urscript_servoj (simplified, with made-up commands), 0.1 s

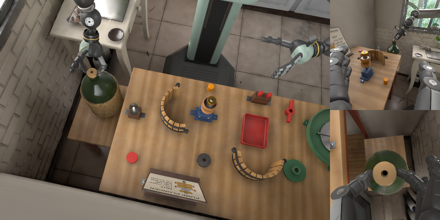R joints 116 100 -122 117 -56 -17 -166, 478 -511 103, 52 -4 -86, -5 -100 1, 38, tips 0 -29 144, 23 80 144, 0 26 146, -23 80 144. L joints -34 49 38 139 -48 35 145, 364 185 281, 33 -94 -7, -94 -33 -3, 126, tips 0 76 145, 23 -74 147, 0 -74 147, -23 -74 147. Torso joints 709. Camera 950 -135 1089, -34 -3 -94, -19 98 3
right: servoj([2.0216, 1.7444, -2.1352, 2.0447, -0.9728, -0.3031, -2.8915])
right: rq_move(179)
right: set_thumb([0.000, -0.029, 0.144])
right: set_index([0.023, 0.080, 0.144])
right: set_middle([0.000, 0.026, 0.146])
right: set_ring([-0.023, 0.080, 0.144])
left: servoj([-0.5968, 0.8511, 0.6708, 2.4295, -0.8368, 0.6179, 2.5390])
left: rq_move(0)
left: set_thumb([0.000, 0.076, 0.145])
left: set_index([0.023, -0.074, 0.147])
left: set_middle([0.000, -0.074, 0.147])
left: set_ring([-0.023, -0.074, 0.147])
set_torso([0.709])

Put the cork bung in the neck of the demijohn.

right: servoj([2.0220, 1.7456, -2.1346, 2.0435, -0.9731, -0.3013, -2.8926])
right: rq_move(172)
right: set_thumb([0.000, -0.031, 0.144])
right: set_middle([0.000, 0.029, 0.146])
left: servoj([-0.5974, 0.8505, 0.6723, 2.4306, -0.8372, 0.6181, 2.5395])
